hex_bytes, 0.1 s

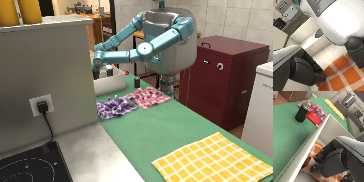R -206 559 1365, 0 100 0, 45 0 -89, 0, tips 15 38 125, 22 52 126, 4 50 126. L -295 559 1313, 0 100 0, 67 0 -74, 0, tips 14 -38 125, 17 -53 126, 4 -50 125. Base. Camera 601, -1 44 90, 100 3 0

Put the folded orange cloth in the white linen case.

7FD79581F800800800FFF80080080080080080080080080081679B8167FE8037EBFFF800800800800800800800800800800800800
